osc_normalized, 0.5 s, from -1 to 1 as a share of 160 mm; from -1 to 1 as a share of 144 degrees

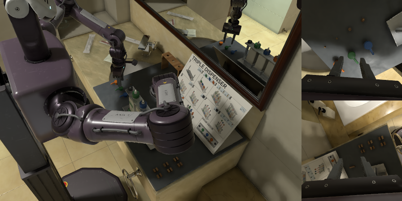R 439 -272 230, 24 -20 -95, -90 31 -29, 46. L 428 291 79, 0 0 -100, -63 -78 0, 42. Base. Camera 31 -716 1080, 35 58 -73, 87 -50 1

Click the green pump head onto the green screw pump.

[0.000, 0.000, 0.000, 0.000, 0.000, 0.000, 0.17, -0.008, 0.012, -0.168, 0.000, 0.000, -0.004, 0.24, 0.000, 0.000, 0.000]
